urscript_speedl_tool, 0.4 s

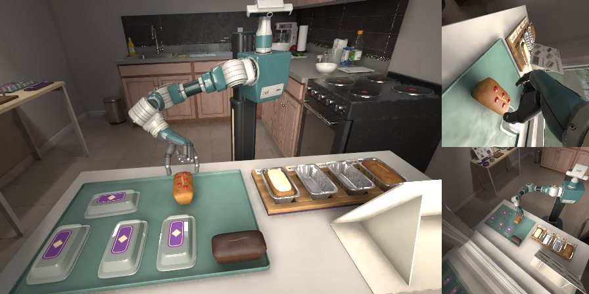R -137 417 602, 6 85 -53, 100 -2 10, 49, tips 15 3 124, 14 90 125, 6 44 74, -10 40 66, -21 39 59. Base. Camera 516, -2 49 87, 100 4 0

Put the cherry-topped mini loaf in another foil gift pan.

speedl(in_tool([0.035, -0.016, 0.056, -0.08, -0.02, -0.12]), a=5)
rq_move(125)
set_thumb([0.000, 0.000, 0.000])
set_index([0.000, 0.000, 0.000])
set_middle([0.000, 0.000, 0.000])
set_ring([0.000, 0.000, 0.000])
set_little([0.000, 0.000, 0.000])
set_base([0.000, 0.000, 0.000])
